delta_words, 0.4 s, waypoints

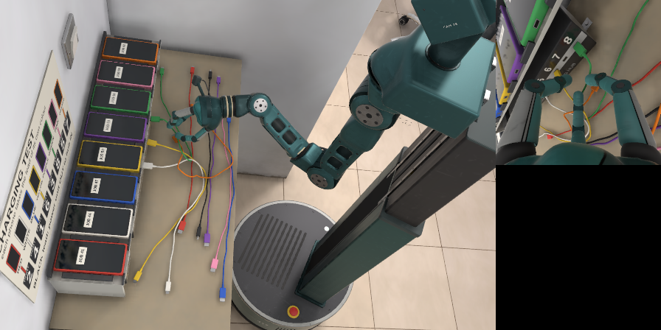R -10 1150 732, -72 69 -7, 68 72 15, 26, tips 0 -21 153, 19 11 153, -19 11 153. Base. Camera 1228, 15 87 47, 99 -17 0

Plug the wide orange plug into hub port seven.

R right 18 away 4 tipnear 2 ccw 7 tipright 8 open 1t500501500i500500500m500500500 B500500500
